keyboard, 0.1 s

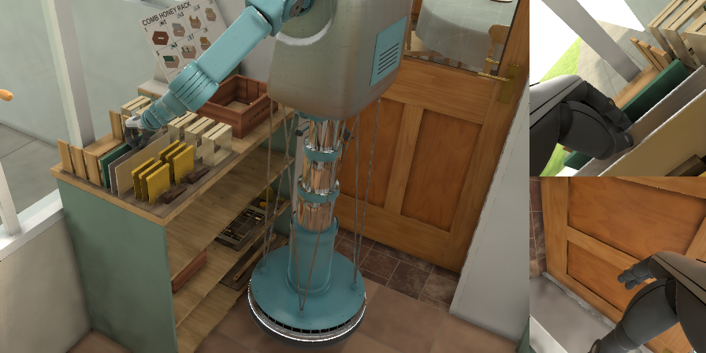R 340 1076 1743, 72 52 -46, 37 27 89, 96, tips 15 -12 123, 21 106 124, 4 106 125. L -371 906 1413, -15 98 8, 84 18 -51, 0, tips 15 -39 124, 24 -52 126, 7 -53 125. Base. Camera 1822, 2 58 81, 100 -3 0

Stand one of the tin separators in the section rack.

L> r7 k1 l2
